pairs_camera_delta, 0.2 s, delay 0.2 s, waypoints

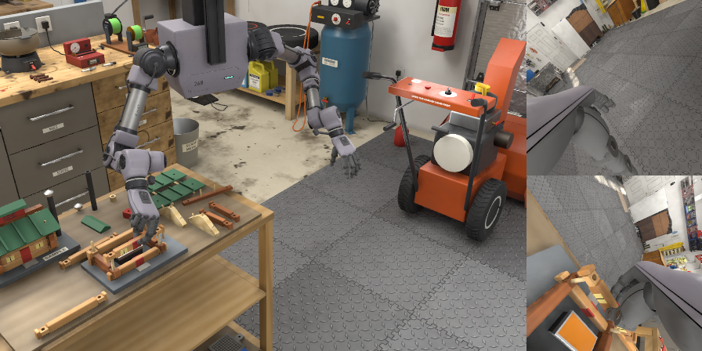R -356 179 1521, -33 93 14, 75 35 -56, 12, tips 15 35 124, 22 62 125, 5 62 125, -12 43 56, -28 40 51. L 318 -25 2169, 1 87 49, -51 -42 75, 96, tips 15 12 123, 26 -105 124, 5 -106 125, -16 -106 122, -40 -102 103. Base. Camera 1755, -1 -87 -49

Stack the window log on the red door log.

R: position x=+0 y=+2 z=+1 rotation rx=+0.3 ry=+0.6 rz=+0.2 grip=-11 thumb thumb_x=+6 thumb_y=+35 thumb_z=-18 index index_x=-2 index_y=-20 index_z=-8 middle middle_x=+0 middle_y=-20 middle_z=-11 ring ring_x=+0 ring_y=+0 ring_z=+0 little little_x=+0 little_y=+0 little_z=+0 | L: position x=+0 y=+0 z=+0 | base forward=+0 left=+0 turn_left=+0.0
